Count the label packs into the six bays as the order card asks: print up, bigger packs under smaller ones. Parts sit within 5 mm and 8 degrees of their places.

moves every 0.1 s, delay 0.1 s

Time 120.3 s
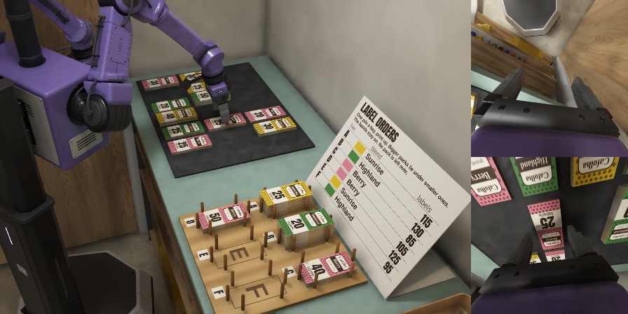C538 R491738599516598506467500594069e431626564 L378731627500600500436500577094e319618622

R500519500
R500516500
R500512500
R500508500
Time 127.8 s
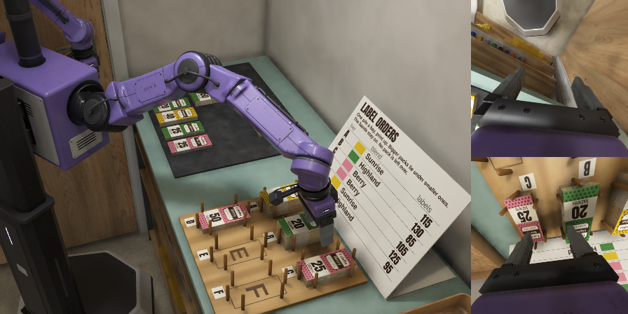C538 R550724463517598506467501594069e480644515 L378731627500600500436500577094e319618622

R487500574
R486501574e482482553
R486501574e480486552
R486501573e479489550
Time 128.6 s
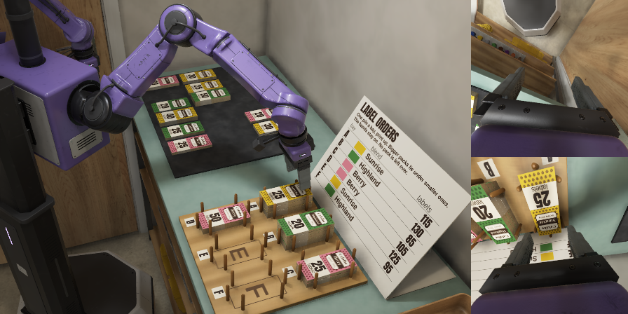C538 R543723506517598505467500594069e468635544 L378731627500600500436500577094e319618622

R487501573e473499539
R487501573e472502538
R487502573e472504536
R487502573e472505532
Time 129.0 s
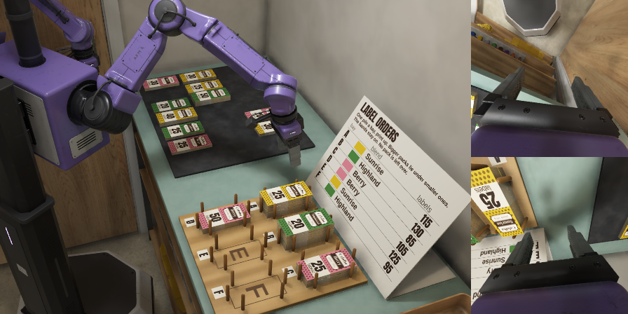C538 R538724533517598505467500594069e457634560 L378731627500600500436500577094e319618622

R487501572e473506530
R487501572e474508528
R487501572e475509526
R487501572e477511524
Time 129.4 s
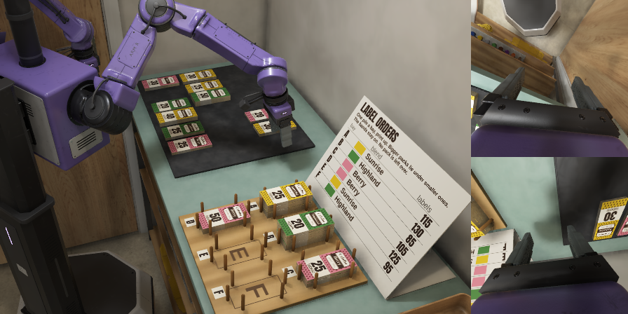C538 R534724556517598506467500594069e449637570 L378731627500600500436500577094e319618622

R487501573e479510521
R487501573e484506513
R487502573e490500505
R487504572e497498499
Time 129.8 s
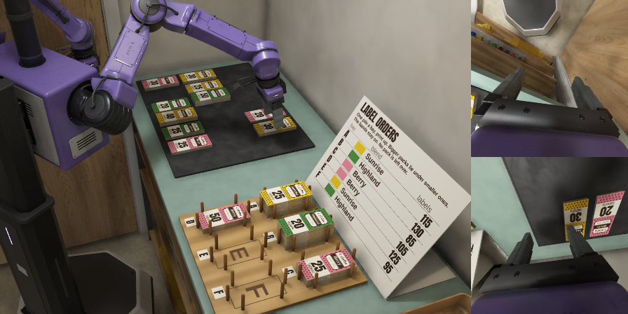C538 R530725579516598505467500594069e443639575 L378731627500600500436500577094e319618622

R488506571e503500499
R489512567e505508505
R490518561e507514509
R492523545e508515508
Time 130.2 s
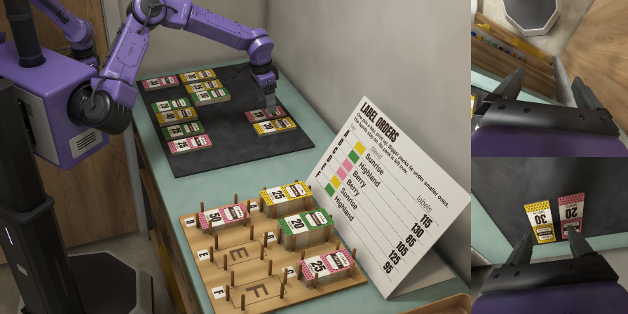C538 R527726599516599505467500594069e443640575 L378731627500600500436500577094e319618622

R495524529e508512506
R498518513
R499511505
R500505500
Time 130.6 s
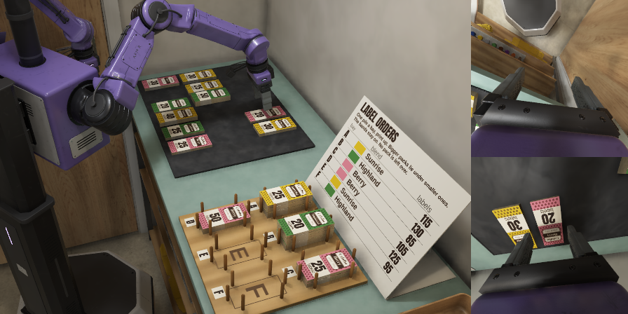C538 R525734611516599506467500594069e446644578 L378731627500600500436500577094e319617622

R500502500
hold
hold
R500507499
R500513499
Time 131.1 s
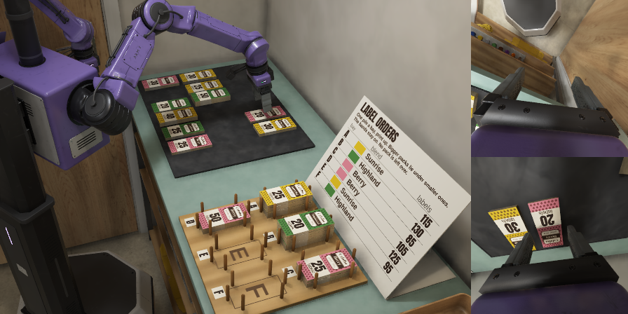C538 R525735611516598506467500594069e446645578 L378731627500600500436500577094e319617622

R500519499
R501521500
R500520500
R500517500
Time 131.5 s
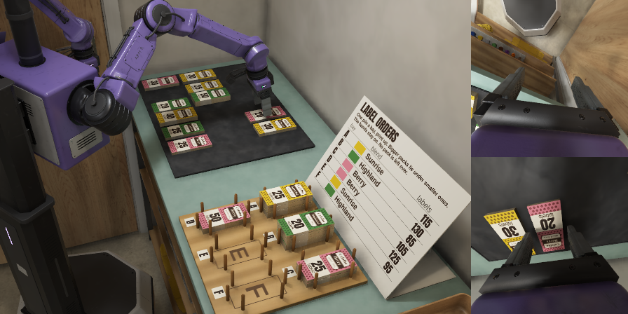C538 R525741611516599506467500594069e448647579 L378731627500600500436500577094e319617622

R500512500
R500508500
hold
hold
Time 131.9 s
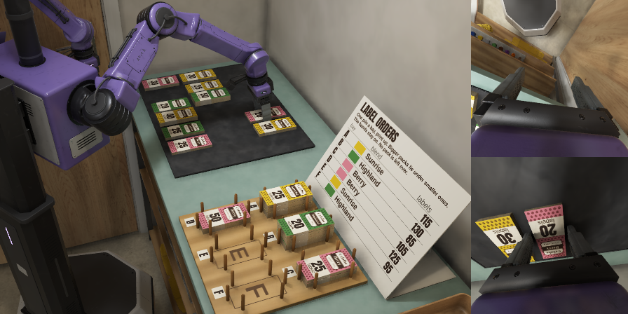C538 R525745611516599506467500594069e449649579 L378731627500600500436500577094e319617622

hold
R500500500500500500460
R500500500500500500460
R500500500500500500460
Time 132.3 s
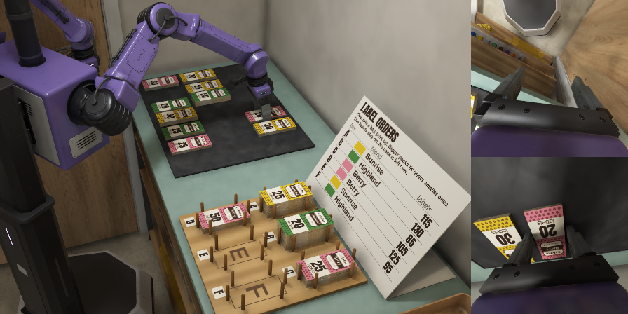C538 R525745611516598506467500594057e449649580 L378731627500600500436500577094e319617622

R500500500500500500490
R500495500500500500490
R500486499500500500490
R500471496
R500457489
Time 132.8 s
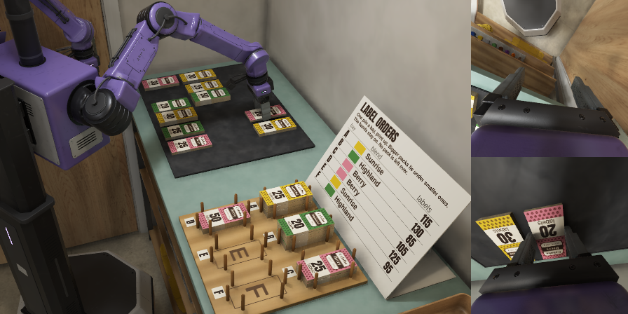C538 R525743611516598506467500594057e449648579 L379731627500600500436500577094e319617622

R499450475e486471484
R500453459
R500463443
R502475433
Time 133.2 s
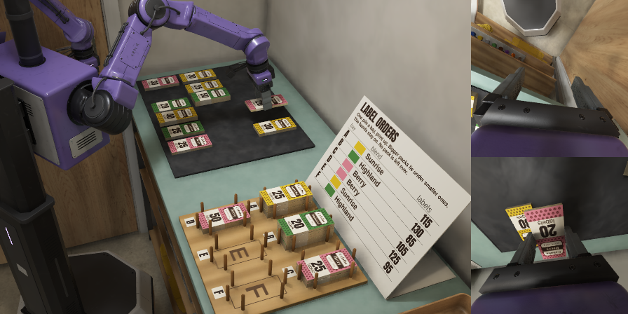C538 R525727601517598506466500594057e444637573 L378731627500600500436500577094e319618622

R502486427
R503494425e502478472
R504499424e505482472
R505500424e508485472
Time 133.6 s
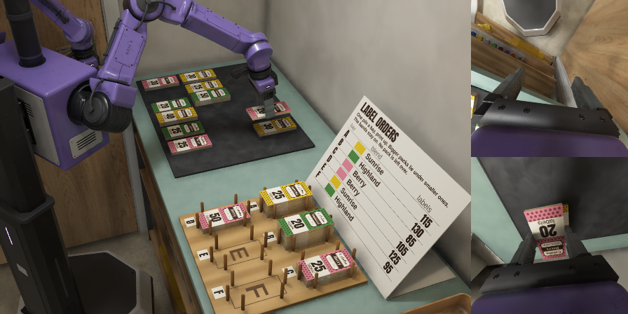C538 R526723577516598507466499594057e444629563 L378731627500600500436500577094e319618622

R506501424
R507501425
R507501425
R509501425
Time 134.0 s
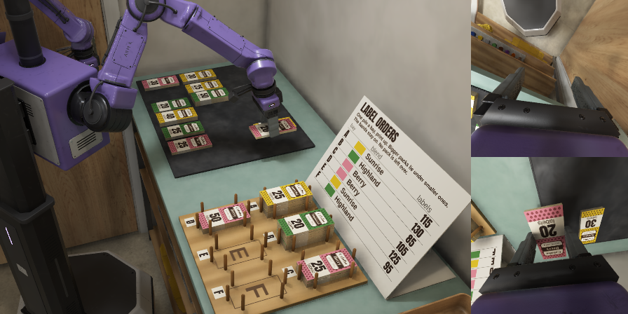C538 R528723553516598507466499594057e448625552 L378731627500600500436500577094e319618622

R509501425
R510500425
R511500425e519499465
R513500426e520502465
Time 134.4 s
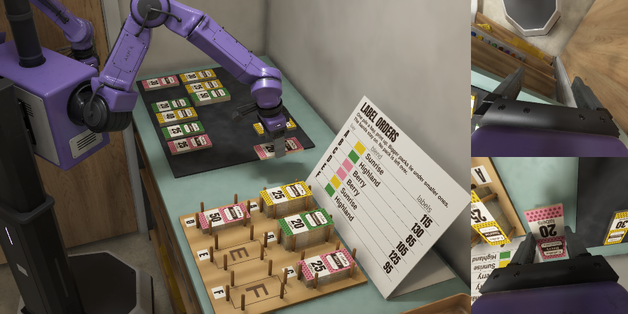C538 R531724529516598507466499594057e454623540 L378731627500600500436500577094e319618622

R514501426e521505466
R514501426e523509471
R515501426e524513473
R516500426e527517477
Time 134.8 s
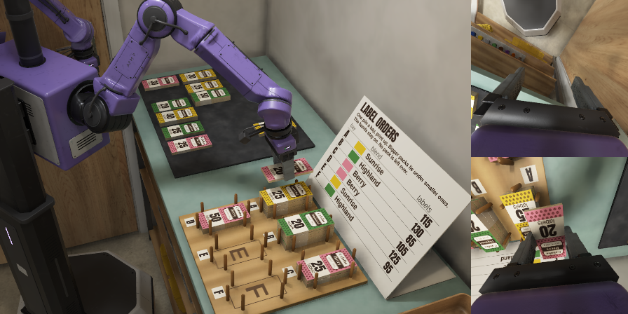C538 R535724509516598507466499594057e459624532 L378731627500600500436500577094e319618622

R517500427e527519472
R518500427e528522471
R519500427e528526467
R520500427e527529464
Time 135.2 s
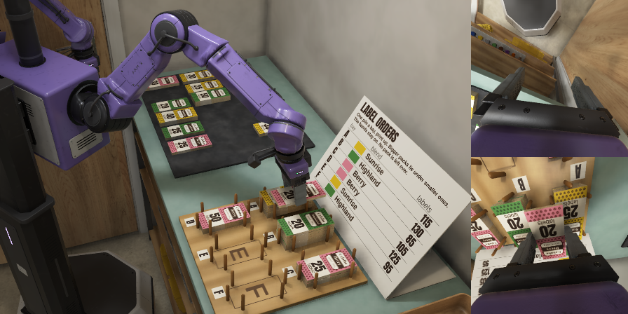C538 R541724482516599507466499594057e470632520 L378731627500600500436500577094e319618622

R521501428e527535463
R522501428e525540459
R522503431e524546460
R521504436e519548457
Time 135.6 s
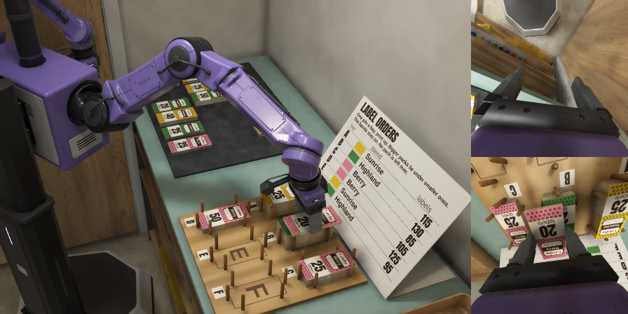C538 R548724459516599507466499594057e478644507 L378731627500600500436500577094e319618622

R518507447e514546461
R514509461e510540470
R509509476e507529482
R505507488
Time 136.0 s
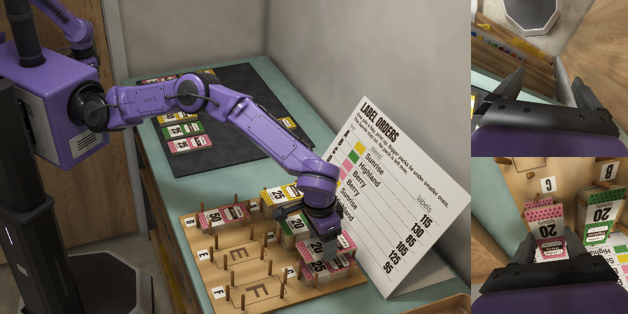C538 R553727444516599506466499594057e482658496 L379731627500600500436500577094e319618622

hold
R501502500
hold
hold
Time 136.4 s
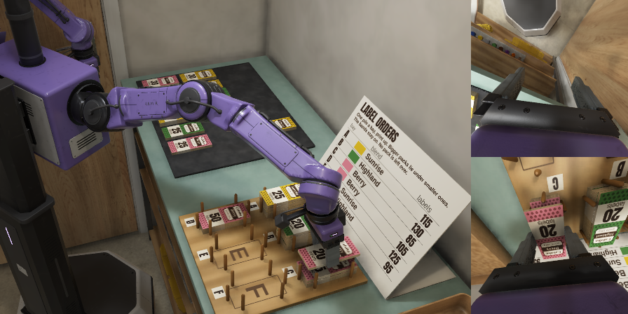C538 R553728443516598506466500594057e483660495 L378731627500600500436500577094e319617622

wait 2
R500502501
R500506501
R500514501
R499520501
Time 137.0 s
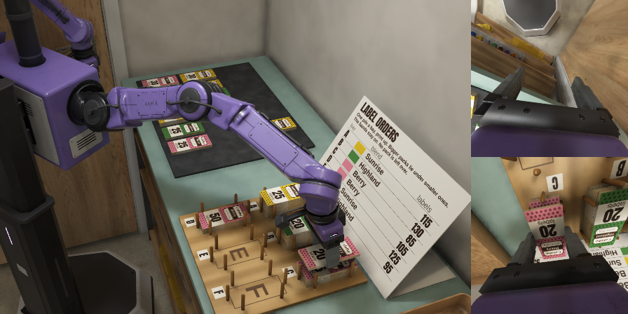C538 R553729444516598506466500594057e483660496 L378731627500600500436500577094e319617622

R499521500
R499518500
R499512500
R500507500500500500512
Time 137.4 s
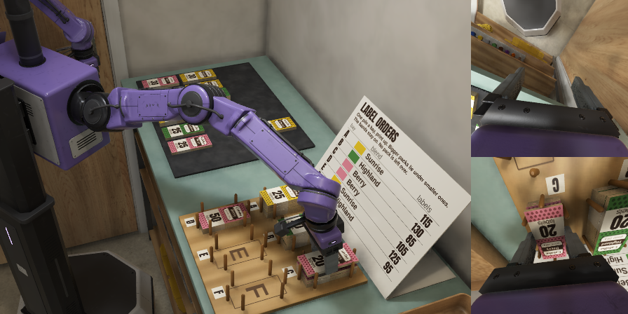C538 R553736444516598506466500594057e484662495 L378731627500600500436500577094e319617622

hold
hold
hold
hold
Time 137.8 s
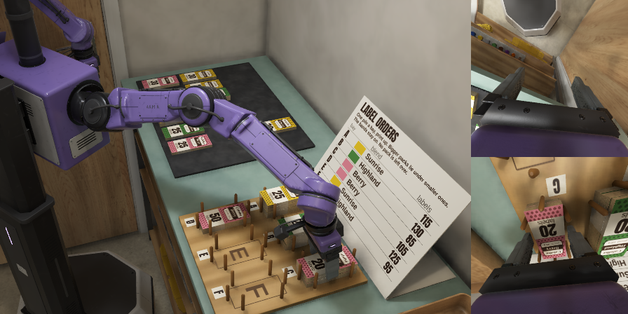C538 R553737444516598506466500594069e484663495 L378731627500600500436500577094e319617622

Re498498497
Re495496493
Re492494490
Re491494488
R499494500
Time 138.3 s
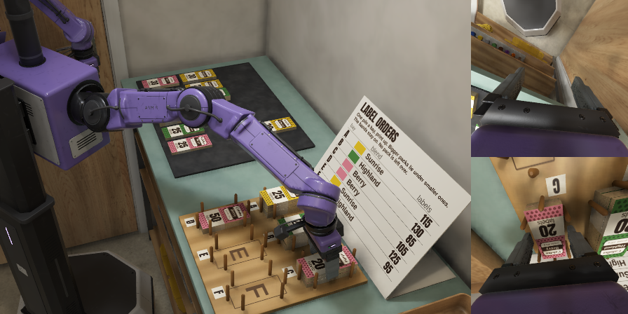C538 R553737444516598506466500594069e482662493 L378731627500600500436500577094e319618622

R499484501e491488494
R496473510
R491464523
R485465540
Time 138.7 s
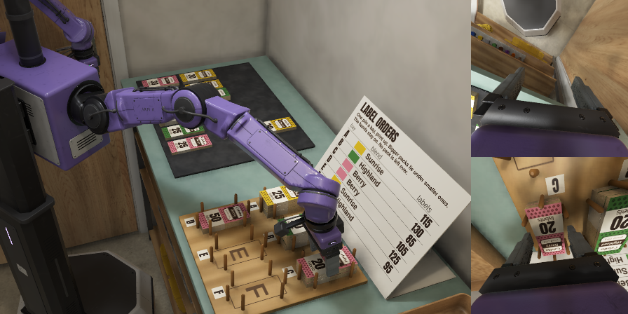C538 R553732445516598506466500594069e479655493 L379731627500600500436500577094e319618622

R479472555
R474482566500500501500
R472491571500500502500
R471497572
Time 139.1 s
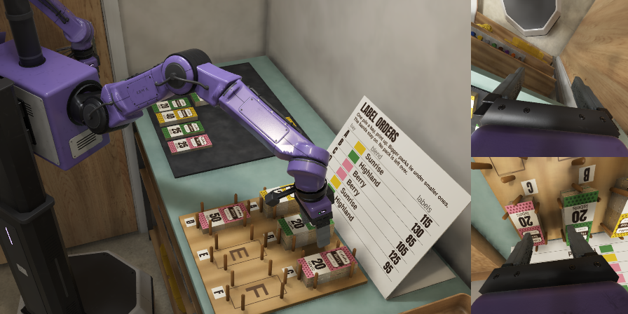C538 R547723462517598506467500594069e473638507 L378731627500600500436500577094e319618622

R470500572e478469552
R469501572500500502500e476474551
R469501572500500502500e475478550
R468501572500500503500
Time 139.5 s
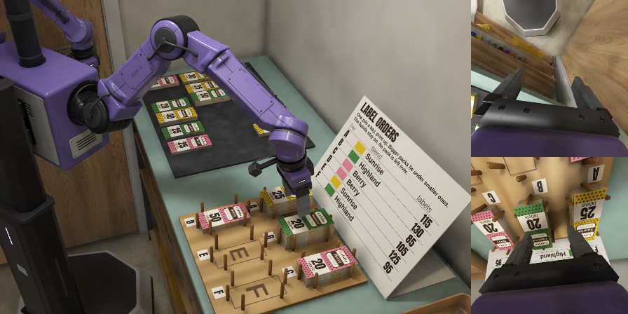C538 R537723484516599505467501594069e465628523 L378731627500600500436500577094e319618622

R468501571
R467501571500500503500
R467501570
R466501570500499503500e465493543
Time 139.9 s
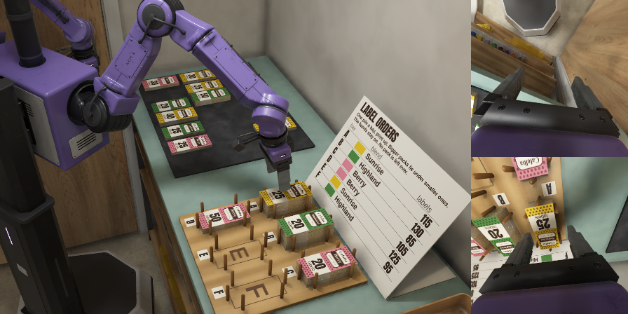C538 R528723507514599504467500594069e455623537 L378731627500600500436500577094e319618622

R466502570
R465502570500500503500
R465502570
R464501569500500502500
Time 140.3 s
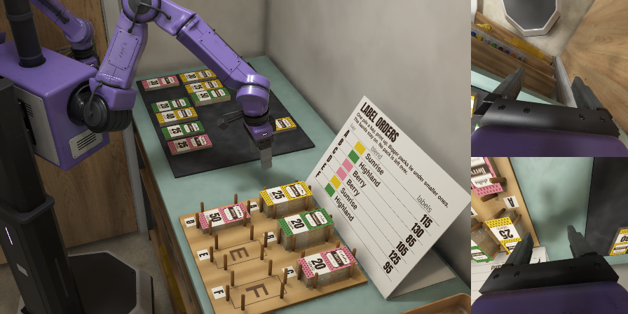C538 R518723527512599504466500594069e446622547 L378731627500600500436500577094e319618622

R464501569500500502500e458504532
R463501568500500503500
R463502568500500503500e461505521
R462502568500500503500e467499506
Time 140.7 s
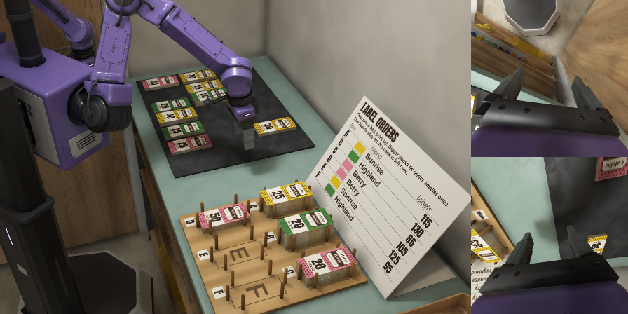C538 R507723548510599503467501594069e432622558 L378731627500600500436500577094e319618622

R462502568e473495495
R462501568500500502500e480492489
R461501567500500503500e487493488
R461500568e494494488
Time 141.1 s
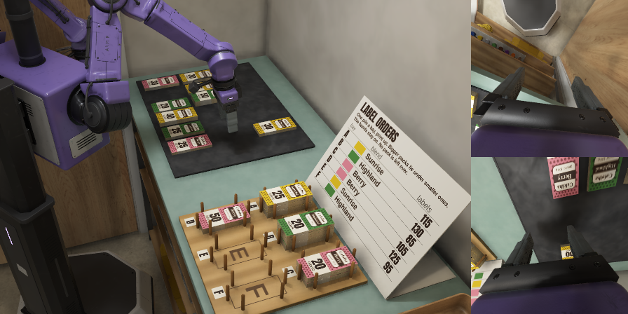C538 R495724570508600502467501594069e422622559 L378731627500600500436500577094e319618622

R460500568e499495490
R459500568501500502500e504497493
R458500567501500502500e508499497
R457501567501500503500e513501501
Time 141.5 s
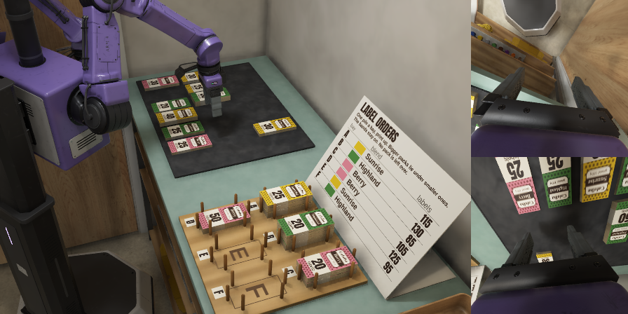C538 R481724593506600501467501594069e420620556 L378731627500600500436500577094e319618622

R457501566e516503506
R457501566500500503500e519506510
R457500566e521509514
R456500566e522513518
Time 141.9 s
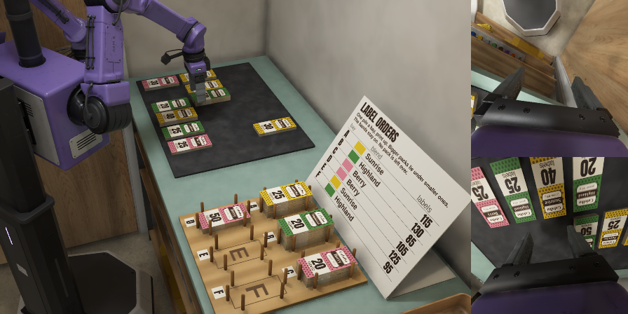C538 R470725611504600501467501594069e423621558 L378731627500600500436500577094e319618622

R455500565501500502500e522516521
R455501564e521520525
R455501563501500502500e516524529
R454502563e514530533
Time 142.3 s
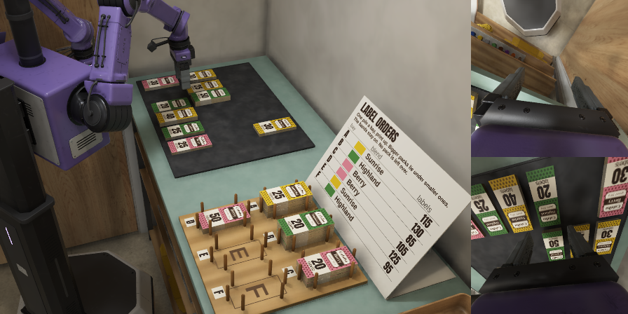C538 R454725634503600500467501594069e431628567 L378731627500600500436500577094e319618622

R454505562500500502500e512536536
R455511559e513542537
R459518555e511548538
R468523543501500501500e511545531
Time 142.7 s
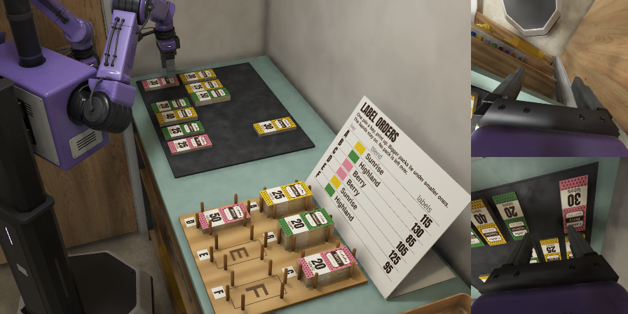C538 R440727654501600499467501594069e435640579 L378731627500600500436500577094e319618622

R479525529e508536522
R489521515
R495515506
R498508502
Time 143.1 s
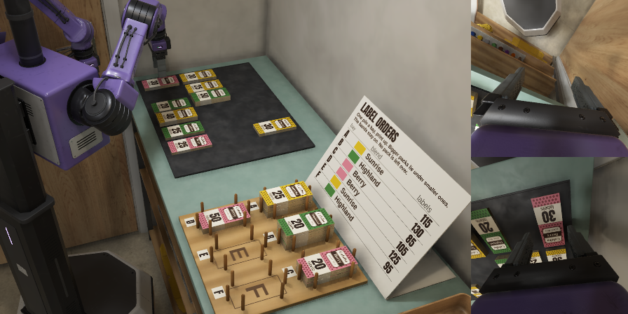C538 R433733663501600499467501594069e436649584 L378731627500600500436500577094e319618622

hold
hold
hold
hold
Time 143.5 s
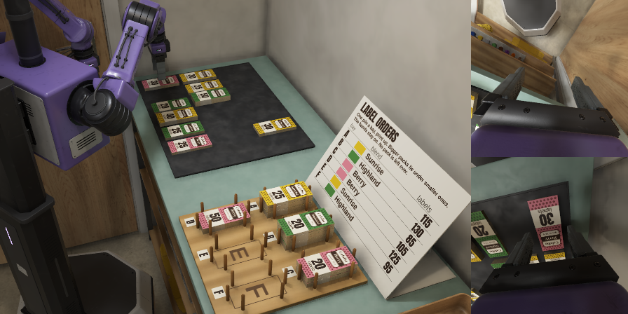C538 R432735664500600500467500594069e437651585 L378731627500600500436500577094e319618622

R500506499
R500513498
R500519498e506508503
R500521499e509511503
R500519500
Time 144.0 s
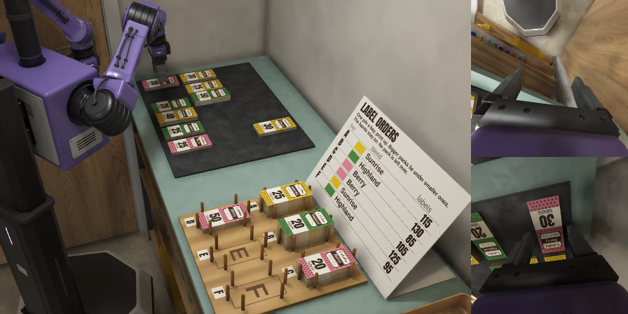C538 R432739663500600500467500594069e438652586 L378731627500600500436500577094e319618622

R500517500
R500512500
R500508500
hold
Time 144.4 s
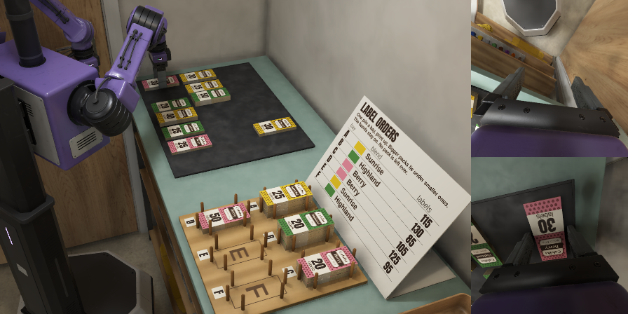C538 R432744663500600500467500594069e439655587 L378731627500600500436500577094e319618622

hold
hold
R500500499500500500460
R499500499500500500460
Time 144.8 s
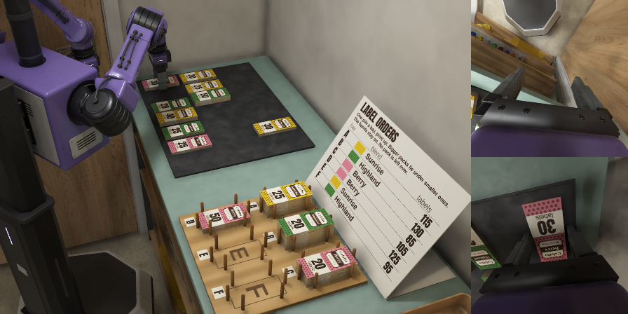C538 R433745663500600500467500594069e439655587 L378731627500600500436500577094e319618622

R500500500500500500460
R500500500500500500490
R500500500500500500490
R500500500500500500490e496498500
Re491497501
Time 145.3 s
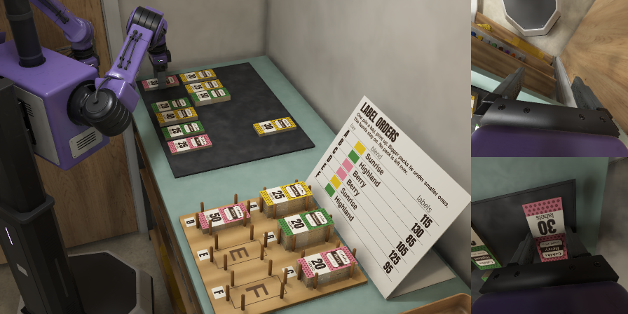C538 R432745663500600500467500594057e439655587 L378731627500600500436500577094e319618622

R500498500e488495501
R500489500e490491498
R501478499
R507462494
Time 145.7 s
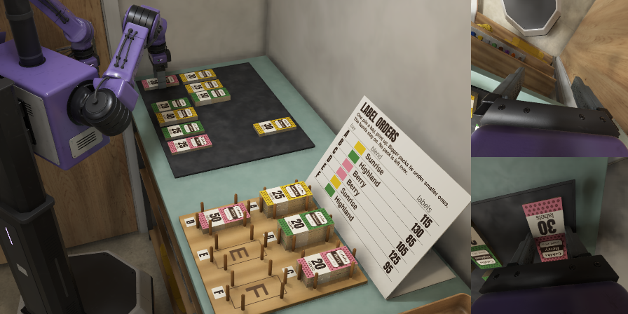C538 R432744663500600500467500594057e436654587 L378731627500600500436500577094e319618622

R515453487
R527452475
R538458464
R547470454
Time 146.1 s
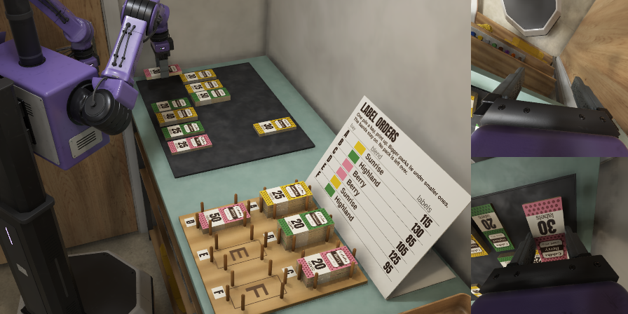C538 R439729657501600501467499594057e439642579 L378731627500600500436500577094e319617622

R551480448
R552490444e532474455
R551495443
R550499441
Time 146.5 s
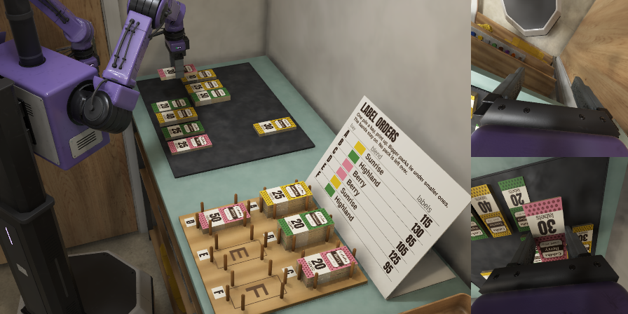C538 R455723640500600501467499594057e448632565 L378731627500600500436500577094e319618622

R548500439
R546501437
R544501436e522489449
R541501434e521491447
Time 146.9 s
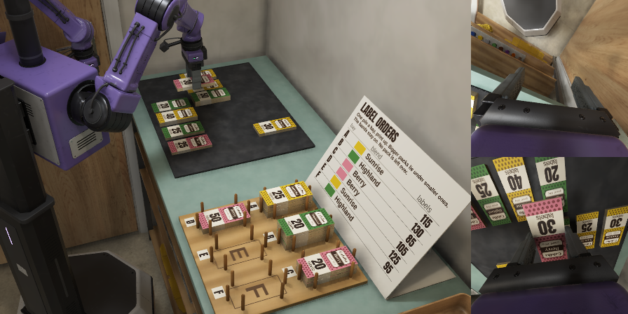C538 R470723621500600501467499594057e455627549 L378731627500600500436500577094e319618622

R539501433e518494445
R537501431e514495444
R535501432e509497444
R530500435e506499446
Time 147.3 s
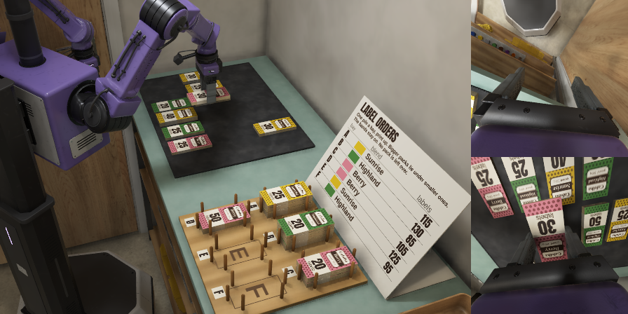C538 R482724600500600501467499594057e461625531 L378731627500600500436500577094e319618622

R524501439e493494459
R517503445498499502500e461478498
R514501454499500501500e438470531
R513499462499500499500e437473542
